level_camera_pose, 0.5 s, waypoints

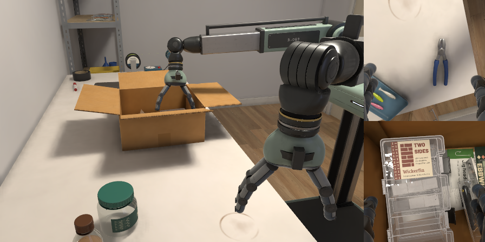R -27 420 1076, -1 93 -37, -98 -8 -19, 126, tips 0 -76 146, 12 74 147, -12 74 147. L 175 336 389, 0 100 0, 98 0 -19, 126, tips 0 75 145, 12 -74 147, -12 -74 147. Camera 528, 0 41 91, 100 0 0
R493605519499593463402492481126t500500500i500500500m500500500 L544584347500600500598500481126t500500500i500500500m500500500

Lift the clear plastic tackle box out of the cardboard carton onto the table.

R495619519501593463403493479126t500501500
